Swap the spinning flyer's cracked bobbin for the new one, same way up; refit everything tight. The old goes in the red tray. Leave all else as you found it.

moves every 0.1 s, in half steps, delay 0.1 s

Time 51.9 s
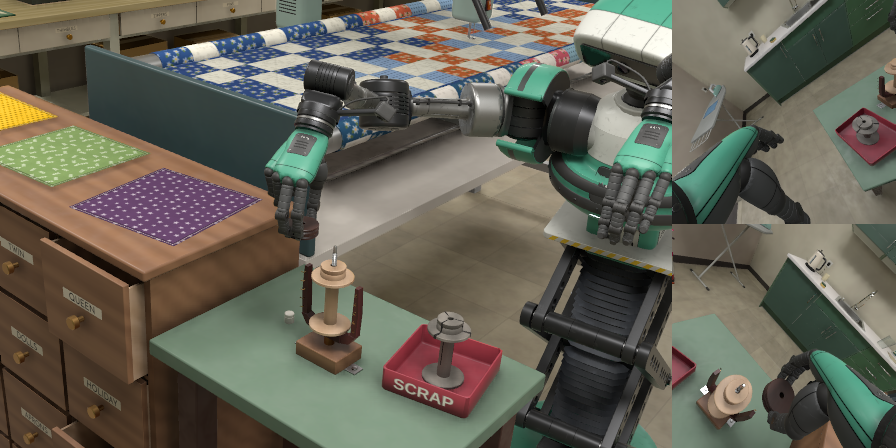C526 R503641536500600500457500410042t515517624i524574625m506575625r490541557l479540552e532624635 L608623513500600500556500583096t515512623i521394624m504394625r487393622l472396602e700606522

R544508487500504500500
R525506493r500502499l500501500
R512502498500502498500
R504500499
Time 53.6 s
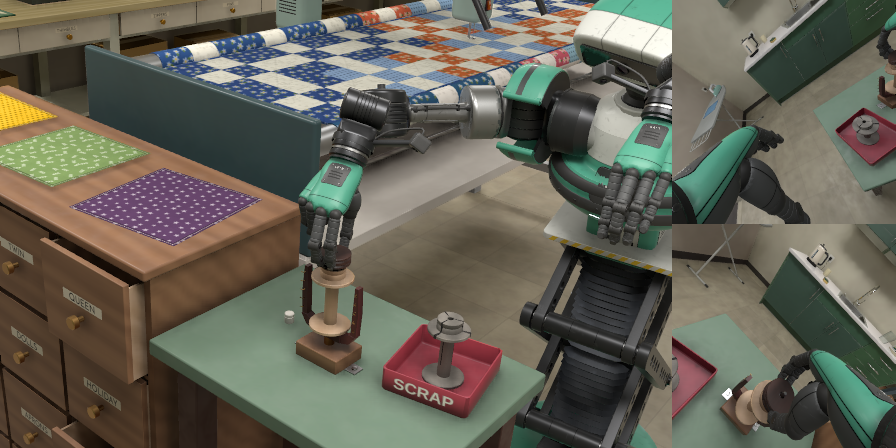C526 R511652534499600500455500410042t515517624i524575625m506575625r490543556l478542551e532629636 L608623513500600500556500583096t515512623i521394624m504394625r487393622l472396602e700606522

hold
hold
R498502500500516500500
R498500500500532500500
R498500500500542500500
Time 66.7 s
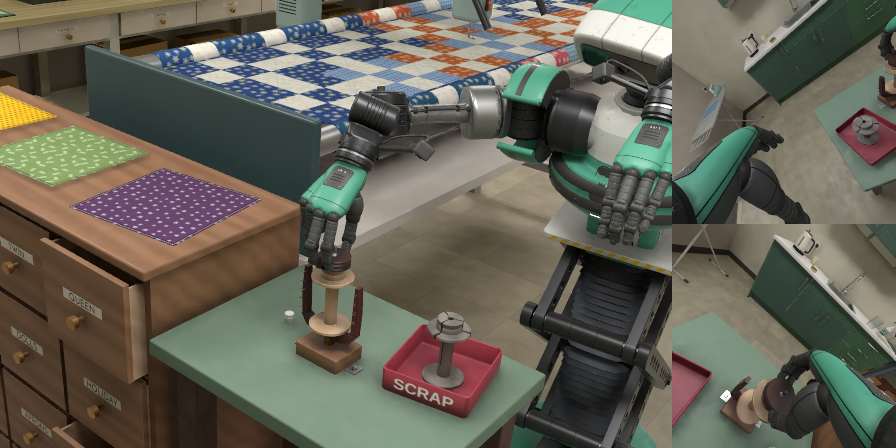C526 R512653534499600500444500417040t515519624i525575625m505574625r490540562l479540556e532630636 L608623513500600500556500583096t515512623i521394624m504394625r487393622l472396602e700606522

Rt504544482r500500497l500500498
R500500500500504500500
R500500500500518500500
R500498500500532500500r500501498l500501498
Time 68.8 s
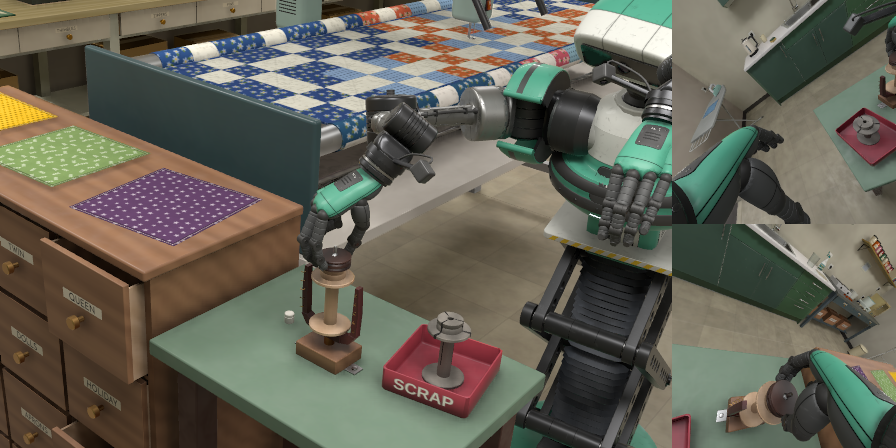C526 R512653533499600499404499471039t496520621i527571625m511577626r490543556l478542551e536628625 L608623513500600500556499583096t515512623i521394624m504394625r487393622l472396602e700606522

Rt499498500i500501500m500502500
Rt500497500i499502500m500503500
Rt508491502i499508500m499508500r500500503l500500502
R500500502t513491503i497512500m497508500r500498506l500499504
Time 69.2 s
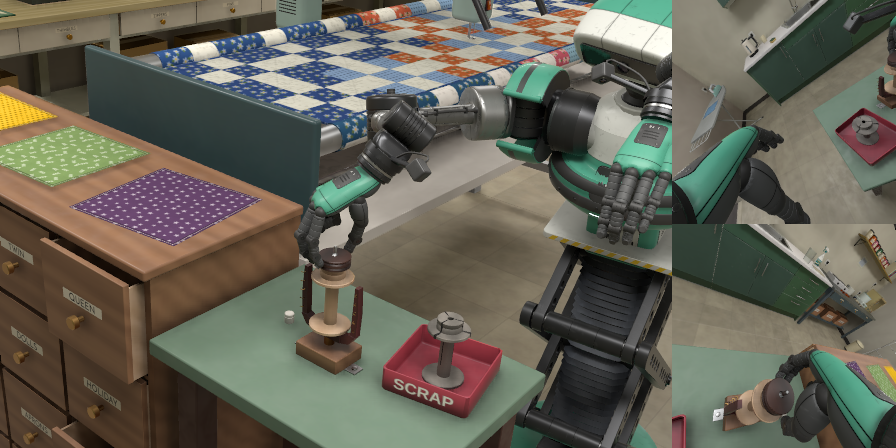C526 R511653534499600500404499473046t497517622i527576625m510581626r490543556l478542551e536627624 L608623514500600500556500583096t515512623i521394624m504394625r487393622l472396602e700606522

Rt515494503i496509500m497505500r500498504l501498506
Rt511498501i497502500m497500500r500498506l500499504
Rt507501501i499498500m498497500l500500503
Rt504501500i500497500m499496500r500499504l500500502
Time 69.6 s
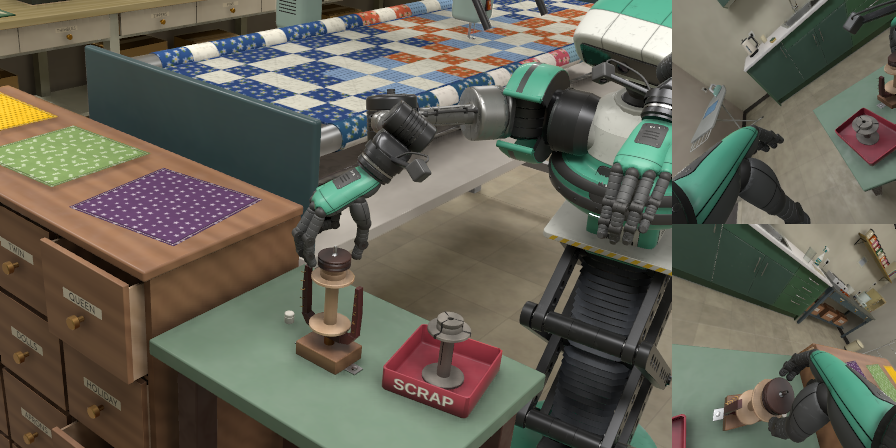C526 R511653534500600500404500473057t512511624i524583625m507584626r490541563l478540557e536627624 L608623514500600500556500583096t515512623i521394624m504394625r487393622l472396602e700606522

Rr500500502
Rr500500502
Rr500500501l500499501
R500498500500496500500
R500498500500484500500
R500500502500470500500l501500501e490498522
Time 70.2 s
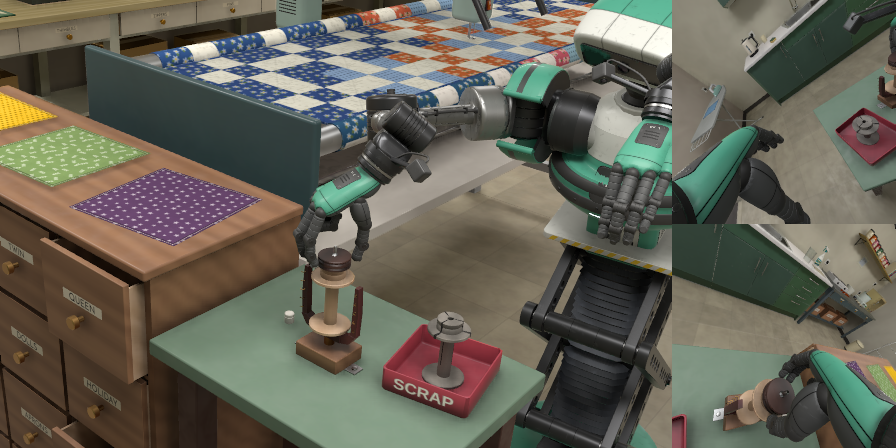C526 R512653534500600500404500471054t514512624i524581625m506582626r490540566l478539559e536627625 L608623513500600500556500583096t515512623i521394624m504394625r487393622l472396602e700606522

R500500502500464500500
R500498502500462500500
R500500500500462500500
R500500500500460500500
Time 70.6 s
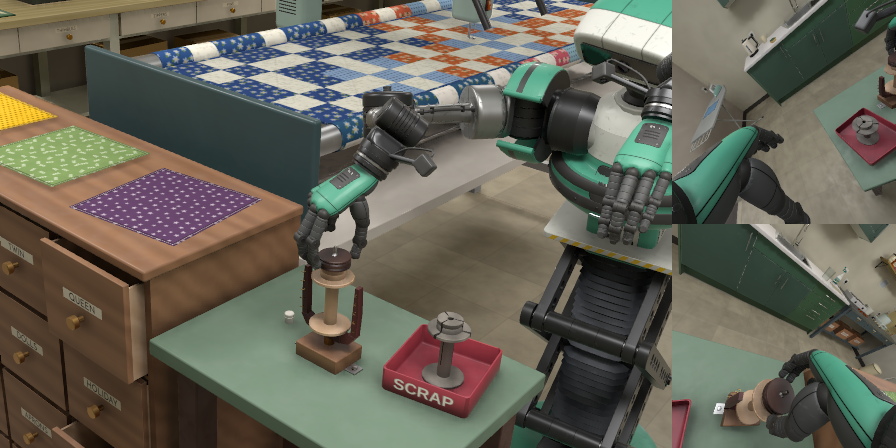C526 R512653534499600500414500449054t514512624i524581625m506582626r490540566l479539560e534628630 L608623514500600500556500583096t515512623i521394624m504394625r487393622l472396602e700606522

R500500500500460498500
R500498502500462498500
R500498502500462500500
R500498500500466500500
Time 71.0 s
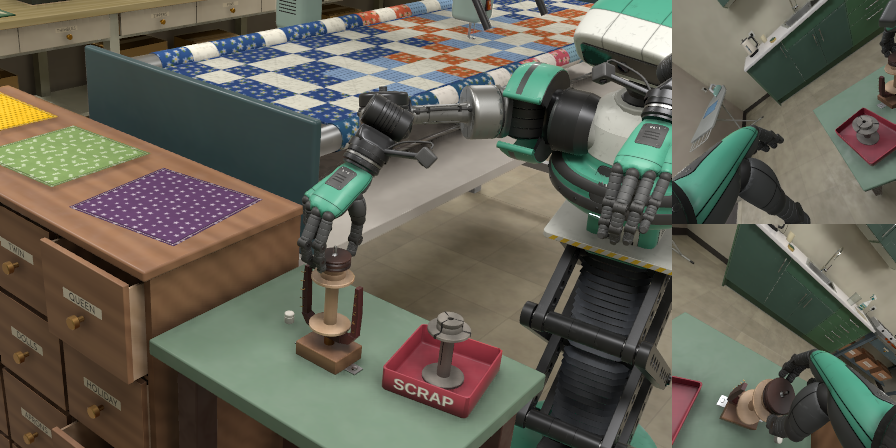C526 R512653534500600500431500427054t514512624i524581625m506582626r490540566l479539560e532629634 L608623514500600500556500583096t515512623i521394624m504394625r487393622l472396602e700606522

R500500500500478500500
hold
hold
R500498500
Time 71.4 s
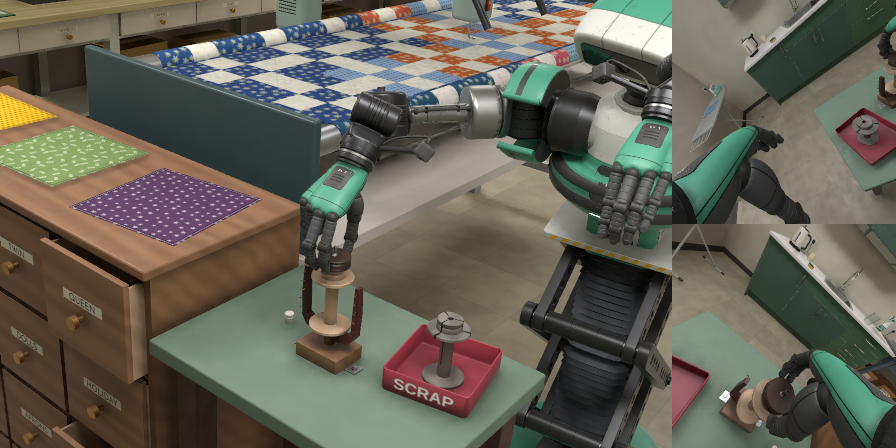C526 R511653534499600500441500419054t514512624i524581625m506582626r490540566l479539560e532630635 L608623514500600500556500583096t515512623i521394624m504394625r487393622l472396602e700606522

Rm500499500
Rt501505500i500495500m500494500
hold
Ri500495500m500494500
Rt500504500i500495500m500494500
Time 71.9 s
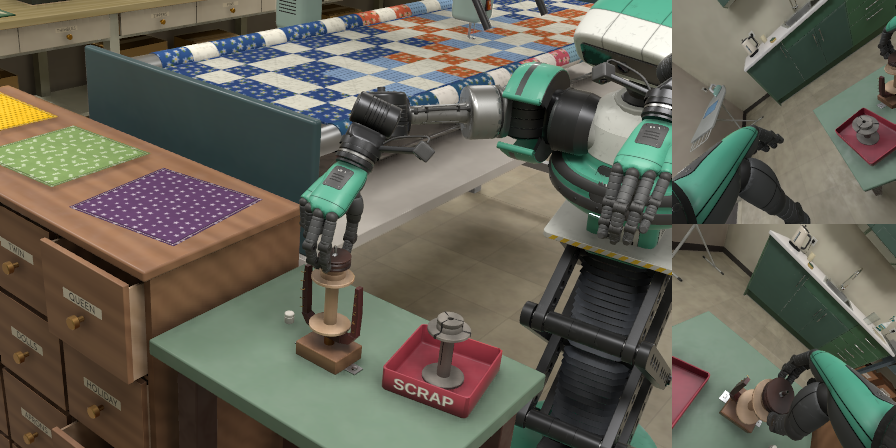C526 R511653534499600500441500419046t515516624i524577625m506576626r490540566l479539560e532630635 L608623514500600500556500583096t515512623i521394624m504394625r487393622l472396602e700606522

Rt500499500i500499500m500494500
Rt500509499i499495499m500495498l500500499
Rt502527494i498487498m500488496r500500497l500500498
Rt504542486i498480495m499481492l500500497
Rt504544484i498478495m499479492r500500497
Rt504544483i498476494m499477491r500500497l501501497
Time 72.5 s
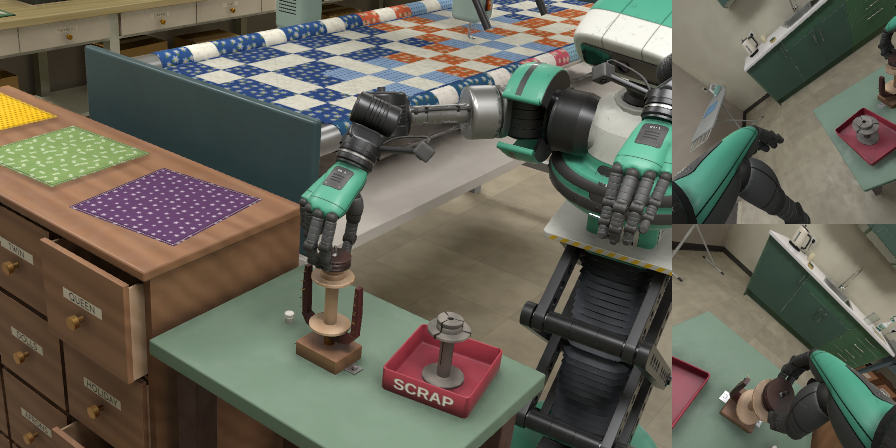C526 R512653534499600500441500419041t515518624i524575625m506574625r490540563l479539557e532630635 L608623514500600500556500583096t515512623i521394624m504394625r487393622l472396602e700606522

Rt504544483r500500497
Rl501501498
Rr500500497l500500498
R500498502500504500500
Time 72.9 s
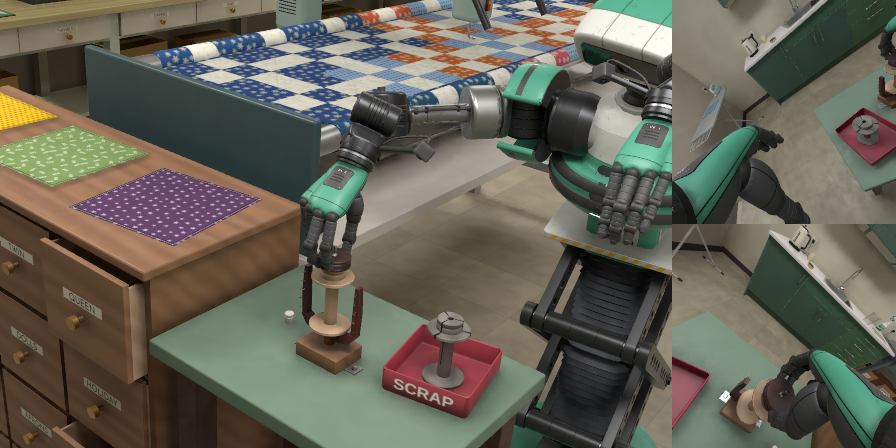C526 R512653534500600500441500419040t515519624i525574625m506574625r490540560l479540554e532630635 L608623514500600500556500583096t515512623i521394624m504394625r487393622l472396602e700606522

R500498502500516500500m500477491r500501497l500500498
R500498500500530500500e502490491
R500498500500538500500
R500498502500540500500t508544483m499476491r499501498l500501498
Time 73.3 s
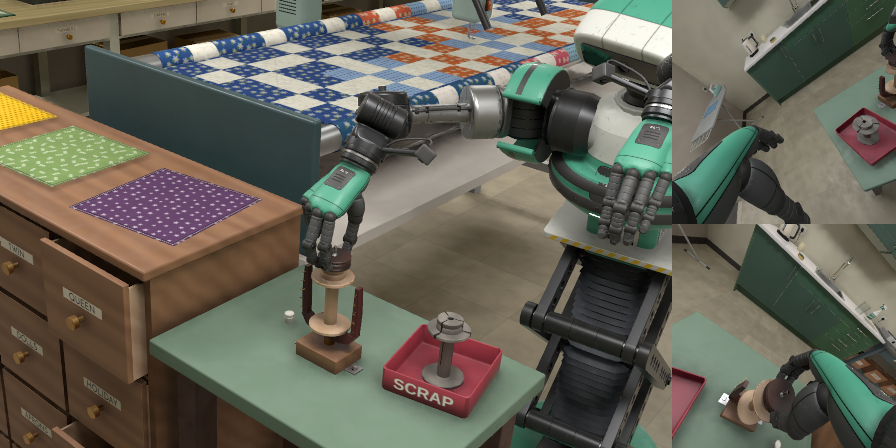C526 R512653534500600500429500430040t510519624i526573625m507574626r490541558l479540552e533628633 L608623513500600500556500583096t515512623i521394624m504394625r487393622l472396602e700606522

R498498502500540500500
R497498505500540502500t515544483m498475490
R497498507500542502500t518544483m497474490r500502499
R497498507500542500500t521544483
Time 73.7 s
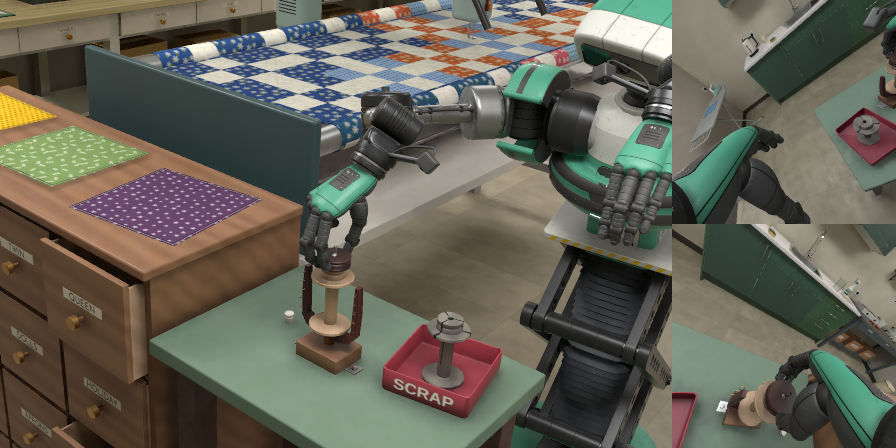C526 R512653533499600499414499450038t502520623i527571625m510575626r490542556l478541551e534628629 L608623513500600500556499583096t515512623i521394624m504394625r487393622l472396602e700606522

R497498507502544500500t524544482i494480493m495473489
R498496509502542500500t528544482
R498496511502530500500
Ri494481494m495471488
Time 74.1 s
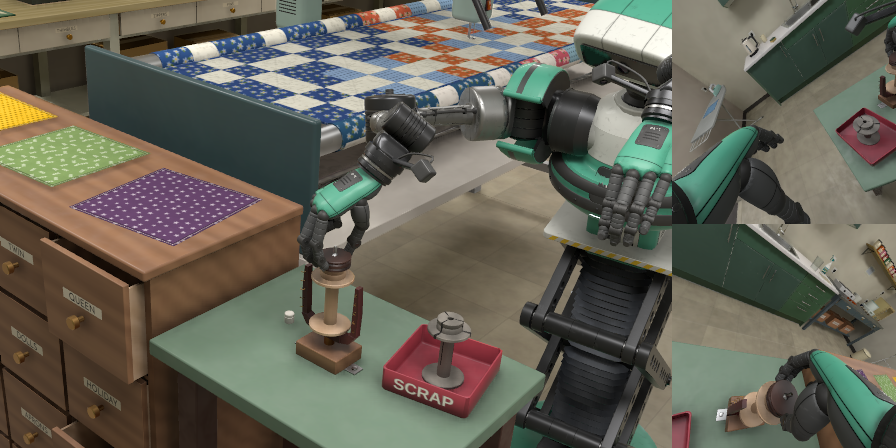C526 R512654532499600499405499468036t497522621i526569625m510576626r490543556l478541551e536628625 L608623513500600501556499583096t515512623i521394624m504394625r487393622l472396602e700606522

hold
hold
Rt529543484
Rt517521497i497491498m496485496
Rt500499500i501500500m499500500
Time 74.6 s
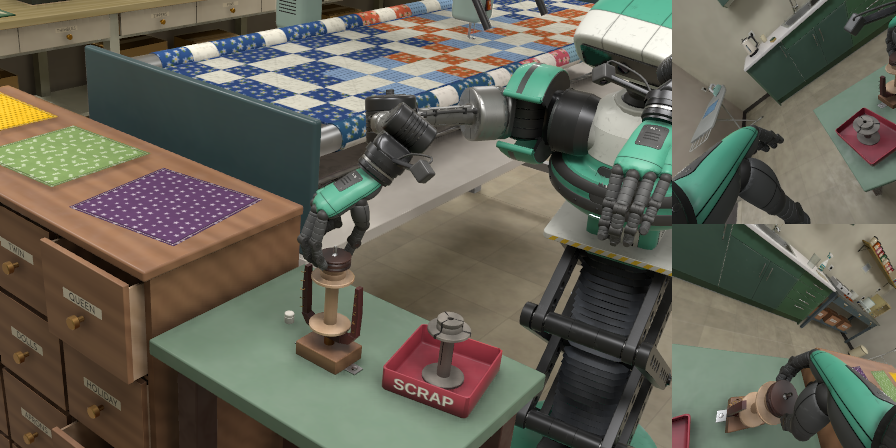C526 R512654533499600499405499469036t497522622i525570625m512575625r490543556l478541551e536628625 L608623513500600501556499583096t515512623i521394624m504394625r487393622l472396602e700606522

Ri500501500m500501500
Rt500498500i500501500m499501500
R501498506t499498500i499501500m500501500
Rt500497500i499501500m500503500
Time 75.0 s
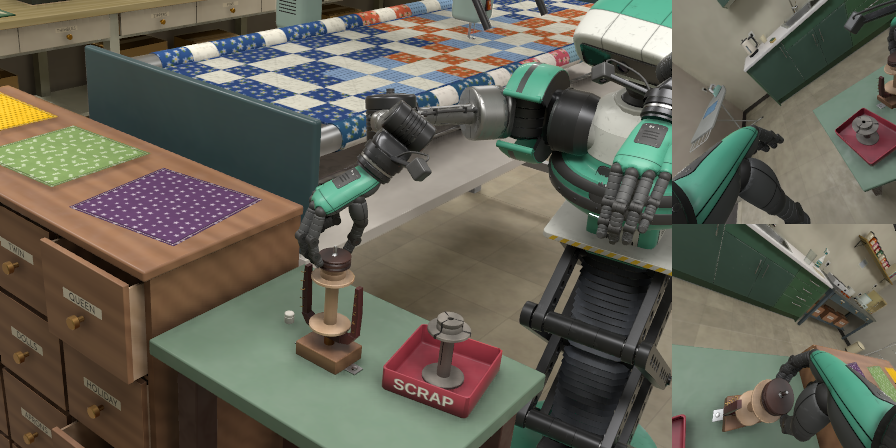C526 R511653534499600499404499472041t497519622i527574625m512577626r490543556l478541551e536627625 L608623514500600500556500583096t515512623i521394624m504394625r487393622l472396602e700606522

Rt507491501i499508500m498508500r500499502l501498502
Rt512491502i498511500m496508500r500498506l500498505
Rt514494502i497511500m496504500r500498504
Rt511499502i498503500m497499500r500499507
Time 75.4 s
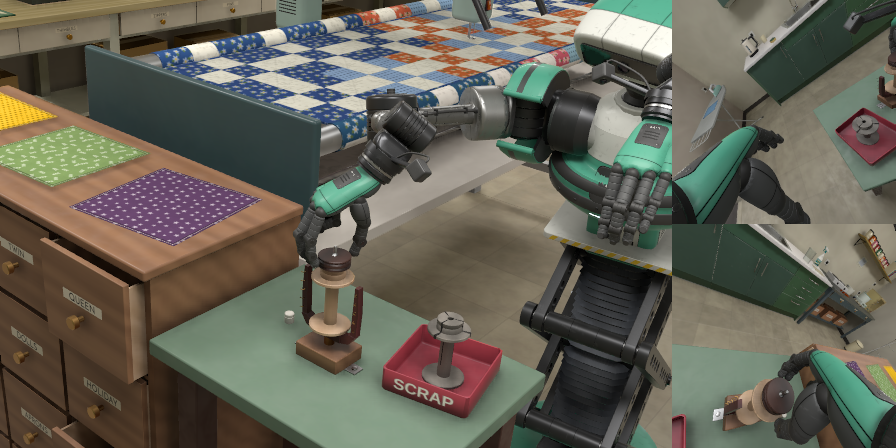C526 R511653534499600500404499473059t508511624i524584625m509585626r490541560l478539555e536627624 L608623514500600500556500583096t515512623i521394624m504394625r487393622l472396602e700606522

Ri499497500m498497500r500499505l500501503
Rt504501500r500499505
Rt502501500r500500502l500500503
Rr500500501
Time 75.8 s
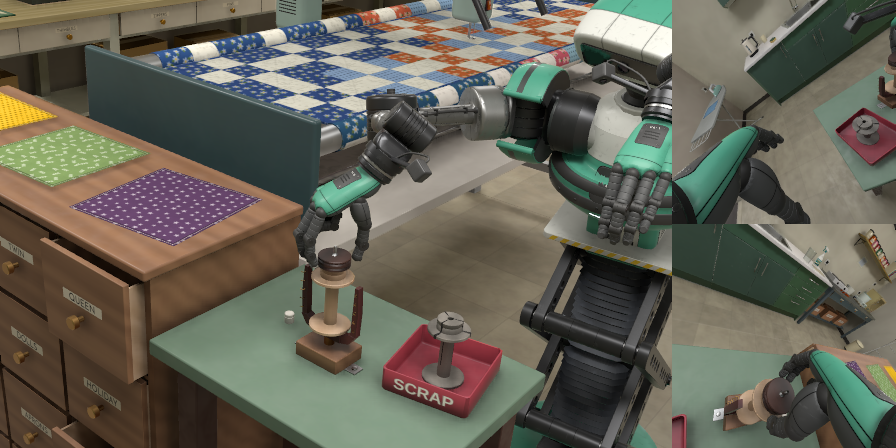C526 R512653534499600500404499473055t515512624i523581625m507582626r490540566l478540559e536627624 L608623514500600500556500583096t515512623i521394624m504394625r487393622l472396602e700606522

Rl501500501
R500498500500498500500l501500501
R500498500500486500500m500499499
R500500500500474500500l500499501e492498520
R500500502500466500500
